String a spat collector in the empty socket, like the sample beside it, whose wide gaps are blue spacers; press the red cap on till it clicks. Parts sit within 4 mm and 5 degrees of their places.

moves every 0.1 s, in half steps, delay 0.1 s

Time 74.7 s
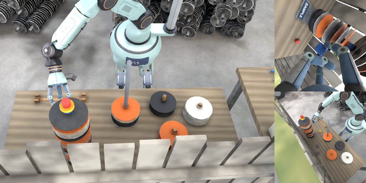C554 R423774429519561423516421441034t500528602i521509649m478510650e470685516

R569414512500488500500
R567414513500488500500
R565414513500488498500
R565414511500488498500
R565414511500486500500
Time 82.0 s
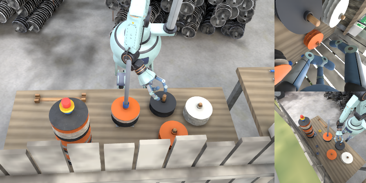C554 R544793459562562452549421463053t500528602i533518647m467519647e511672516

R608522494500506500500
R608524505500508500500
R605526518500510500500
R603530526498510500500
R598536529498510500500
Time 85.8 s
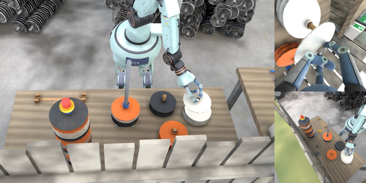C554 R588790456556561444544421457034t500528602i522509649m479510649e534673518

R431426472
R435424471502500500500
R439424471
R440424474
R442422474
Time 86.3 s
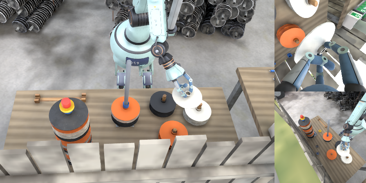C554 R569769448556562445544421457034t500528602i522509649m479510649e520664534

R442420474500498500500
R444418475
R444418477502500500500
R443416479
R443414479
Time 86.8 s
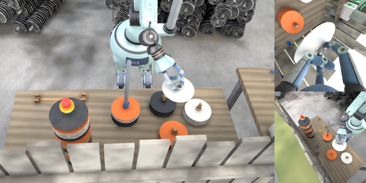C554 R553746441556562445544421457034t500528602i521509649m478510649e516660547

R443414479
R442414483
R442414484
R441414488
R436418491
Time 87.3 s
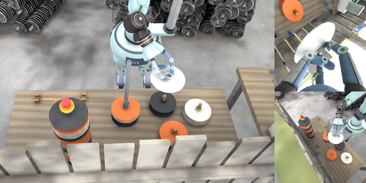C554 R537722436556562445544421456034t500528602i521509649m478510649e516659553

R431424498
R425432505
R414448517
R408466526
R406490532
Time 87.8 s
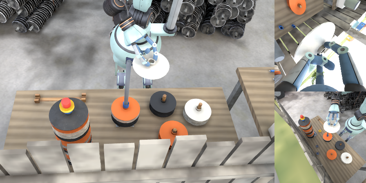C554 R515704439556562445544422456034t500528602i521509649m478510649e517659552

R412512535
R429518531
R452518520
R475514511
R488508506
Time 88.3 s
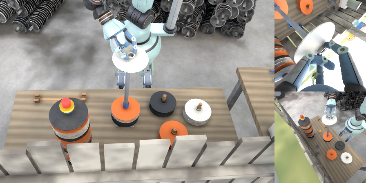C554 R496706446556562445544422456034t500528602i521508649m478510649e515659549

hold
R498500500
hold
hold
R500514500
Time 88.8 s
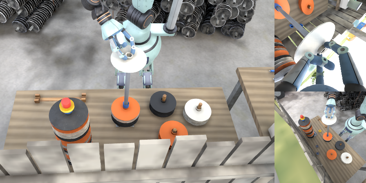C554 R495707447556562445544422456034t500528602i521509649m478510649e515659548

R501526502
R500528500
R500530500
R500546500
R500564500500502500500
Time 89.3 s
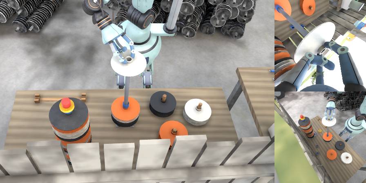C554 R495714447556562445544422456034t500528602i521509649m478510649e514660548

R500582498
R502594499
R502598499
R500600500500500500500
R500600502
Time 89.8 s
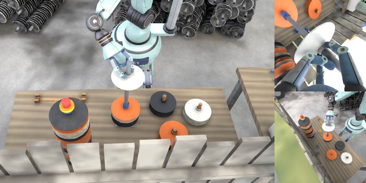C554 R496739446556562445544422456034t500528602i521508649m478510649e510661542

R500600502
R500600500
R500600500
R500598500500502500500
R500598500
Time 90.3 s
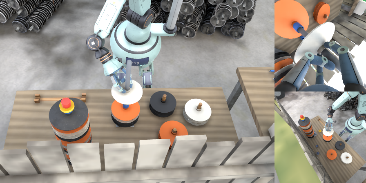C554 R496766447556562445544421456034t500528602i521508649m478510649e502666530

R500592500
R500584500
R500558500
R500534502
R500516502
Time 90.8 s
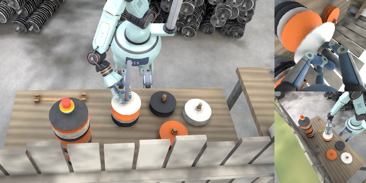C554 R496788447556562445543421456034t500528602i521508649m478509649e493675516

hold
hold
hold
Ri509505500m491505500
Ri507504500m492505500
Ri507504499m492505499
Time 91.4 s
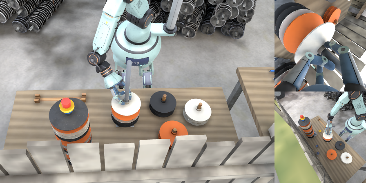C554 R496789447556562445543421456038t500528602i524510649m475511649e492676515

Ri507505499m493505499
Ri506506499m495504499
Ri504505499m498503499
Rm500502499
Ri500502499m500501499
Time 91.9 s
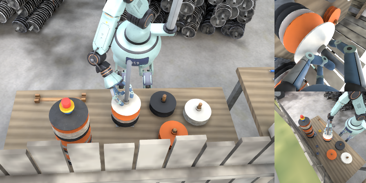C554 R496789447556562445543421456052t500528602i533518647m468518648e492676515

hold
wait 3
R482490516
R467480535
R472478551500496500500
R490480559500490500500
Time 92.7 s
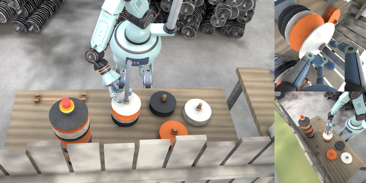C554 R492787451556562445544421456053t500528602i532519647m467518647e491675517

R521486567500484500500
R549492573500480500500
R571500566500476500500
R584510554500474500500
R591524533500476500500
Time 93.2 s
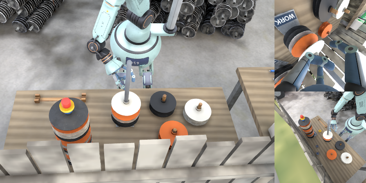C554 R500784469563562454550421463053t500528602i532519647m467518647e494670525

R591536517500478500500
R585550503500484500500
R579560496500488500500
R574568492
R567574493500498500500
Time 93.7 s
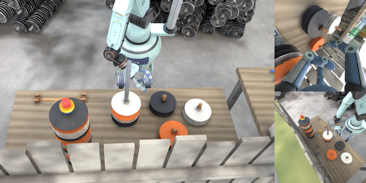C554 R524795473571562466556421473053t500528602i532519647m467518647e499674516

R564576497
R561574496
R551558493
R540542489
R529528488
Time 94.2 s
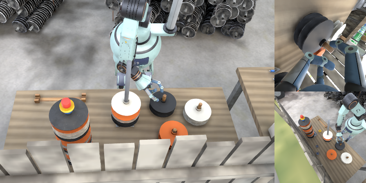C554 R542814471571562467556421474053t500528602i532519647m467518647e503689497

R523520491500498500500
R516512493
R509506496
R502502499
hold
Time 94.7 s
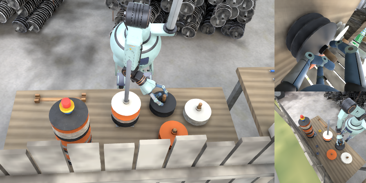C554 R548819469572562467556421474053t500528603i532519647m467518647e507694492

hold
hold
Ri491495500m508496499
Ri494496502m507497502
Ri494496502m507497502
Ri493496501m507496501
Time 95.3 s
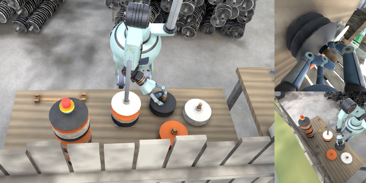C554 R548819469572562467556421474044t500528602i527515648m473516648e507694492

Ri491495499m509494499
Ri490494498m510494498
Ri489494497m510494497
Rm511494497
hold
Ri489496497
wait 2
R500474500
